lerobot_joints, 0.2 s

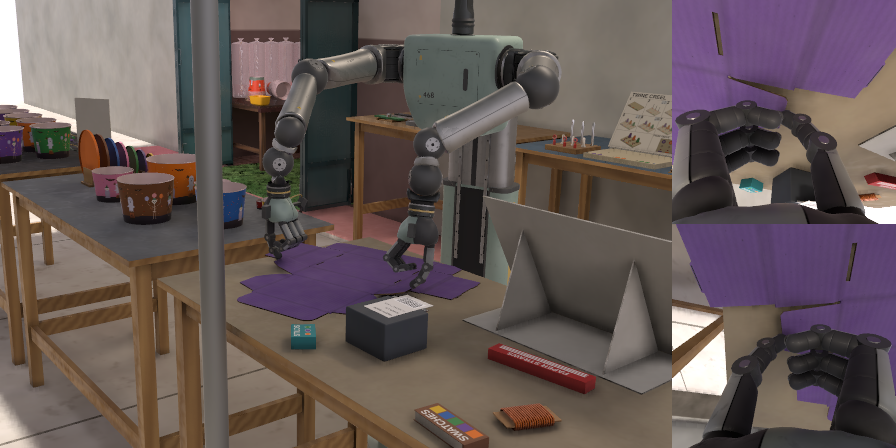R joints 89 9 -125 49 -62 22 45, 671 -163 35, -1 0 -100, 0 100 0, 0, tips 0 -3 147, 23 11 108, 0 12 108, -23 11 108. L joints 91 28 -118 77 -56 -4 59, 653 221 37, 21 3 -98, -16 99 -1, 0, tips 0 3 147, 23 -11 108, 0 -11 108, -23 -11 108. Torso joints 784. Base. Camera 2153 1113 625, -78 -58 -25, -60 80 1
{"right_j1.pos": 89.2, "right_j2.pos": 9.0, "right_j3.pos": -125.1, "right_j4.pos": 48.6, "right_j5.pos": -61.5, "right_j6.pos": 21.9, "right_j7.pos": 45.3, "right_grip.pos": 0, "right_thumb_x.pos": 0.0, "right_thumb_y.pos": -3.4, "right_thumb_z.pos": 147.2, "right_index_x.pos": 23.0, "right_index_y.pos": 10.9, "right_index_z.pos": 108.4, "right_middle_x.pos": 0.0, "right_middle_y.pos": 11.5, "right_middle_z.pos": 108.1, "right_ring_x.pos": -23.0, "right_ring_y.pos": 10.9, "right_ring_z.pos": 108.4, "left_j1.pos": 90.6, "left_j2.pos": 28.3, "left_j3.pos": -118.1, "left_j4.pos": 76.5, "left_j5.pos": -56.2, "left_j6.pos": -3.7, "left_j7.pos": 59.0, "left_grip.pos": 0, "left_thumb_x.pos": 0.0, "left_thumb_y.pos": 3.1, "left_thumb_z.pos": 146.7, "left_index_x.pos": 23.0, "left_index_y.pos": -11.4, "left_index_z.pos": 108.1, "left_middle_x.pos": 0.0, "left_middle_y.pos": -11.2, "left_middle_z.pos": 108.4, "left_ring_x.pos": -23.0, "left_ring_y.pos": -11.4, "left_ring_z.pos": 108.1, "t1.pos": 784.0, "forward.pos": 0.0, "left.pos": 0.0, "turn_left.pos": 0.0}

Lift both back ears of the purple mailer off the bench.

{"right_j1.pos": 90.5, "right_j2.pos": 11.5, "right_j3.pos": -122.6, "right_j4.pos": 51.9, "right_j5.pos": -61.1, "right_j6.pos": 21.9, "right_j7.pos": 45.6, "right_grip.pos": 0, "right_thumb_x.pos": 0.0, "right_thumb_y.pos": 3.6, "right_thumb_z.pos": 143.2, "right_index_x.pos": 23.0, "right_index_y.pos": 11.0, "right_index_z.pos": 108.4, "right_middle_x.pos": 0.0, "right_middle_y.pos": 11.7, "right_middle_z.pos": 108.4, "right_ring_x.pos": -23.0, "right_ring_y.pos": 11.0, "right_ring_z.pos": 108.4, "left_j1.pos": 91.5, "left_j2.pos": 30.5, "left_j3.pos": -116.5, "left_j4.pos": 78.4, "left_j5.pos": -55.5, "left_j6.pos": -2.1, "left_j7.pos": 58.4, "left_grip.pos": 0, "left_thumb_x.pos": 0.0, "left_thumb_y.pos": -4.9, "left_thumb_z.pos": 142.7, "left_index_x.pos": 23.0, "left_index_y.pos": -11.5, "left_index_z.pos": 108.0, "left_middle_x.pos": 0.0, "left_middle_y.pos": -11.9, "left_middle_z.pos": 108.3, "left_ring_x.pos": -23.0, "left_ring_y.pos": -11.5, "left_ring_z.pos": 108.0, "t1.pos": 784.1, "forward.pos": -0.1, "left.pos": 0.0, "turn_left.pos": 0.0}
